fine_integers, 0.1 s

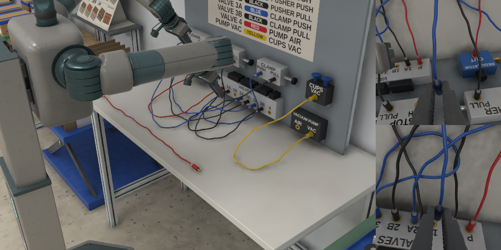R 735 66 87, 57 5 -82, -10 100 -1, 14. L 687 203 252, 57 5 -82, -10 99 0, 14. Base. Camera -260 -1380 979, 43 75 -51, 86 -51 -3
73456,6610,8661,-1276,25310,322,1361,68678,20337,25223,-1318,25327,349,1366,0,0,0

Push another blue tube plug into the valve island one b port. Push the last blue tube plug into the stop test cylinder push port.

75566,6553,6716,-1236,25240,355,29,70319,20423,25134,-1266,25274,294,32,-9,-2,-1
